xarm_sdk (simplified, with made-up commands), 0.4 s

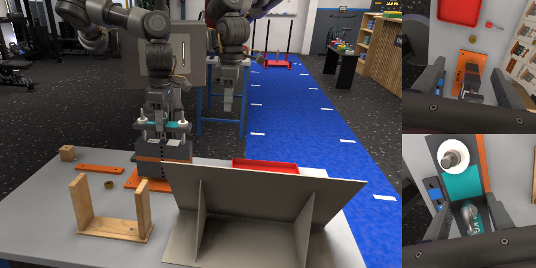R 523 -52 224, 0 0 -100, 93 -36 0, 50. L 558 150 293, 0 0 -100, 93 -36 0, 70. Base. Camera 1349 -108 591, -88 19 -44, 21 98 1
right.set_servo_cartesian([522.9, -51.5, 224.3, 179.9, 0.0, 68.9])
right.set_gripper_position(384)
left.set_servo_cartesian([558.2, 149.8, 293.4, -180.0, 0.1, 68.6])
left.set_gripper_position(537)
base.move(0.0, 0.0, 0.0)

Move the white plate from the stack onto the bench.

right.set_servo_cartesian([520.7, -51.0, 231.8, 179.9, 0.0, 68.8])
right.set_gripper_position(307)
left.set_servo_cartesian([557.3, 150.0, 293.8, -180.0, 0.1, 68.6])
base.move(0.1, 0.0, 0.0)
